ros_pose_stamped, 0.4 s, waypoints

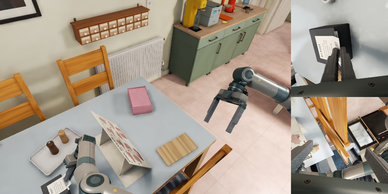R 499 26 436, -49 59 -64, -85 -17 50, 128. L 565 779 93, -25 56 -79, 32 -72 -62, 7. Base. Camera 92 479 1100, 69 -18 -70, -24 -97 2
right_pose: {position: {x: 0.4986, y: 0.0256, z: 0.4364}, orientation: {x: -0.636, y: 0.644, z: 0.424, w: 0.035}}
right_gripper: {position: 0.1279}
left_pose: {position: {x: 0.5646, y: 0.7789, z: 0.0932}, orientation: {x: -0.925, y: -0.196, z: 0.068, w: 0.319}}
left_gripper: {position: 0.0069}
base: {forward: 0.0000, left: 0.0000, turn_left: 0.000}

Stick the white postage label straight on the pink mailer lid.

right_pose: {position: {x: 0.4983, y: 0.0266, z: 0.4363}, orientation: {x: -0.636, y: 0.644, z: 0.424, w: 0.036}}
left_pose: {position: {x: 0.5643, y: 0.7811, z: 0.1028}, orientation: {x: -0.932, y: -0.198, z: 0.063, w: 0.298}}
left_gripper: {position: 0.0000}
base: {forward: 0.0000, left: 0.0001, turn_left: 0.001}
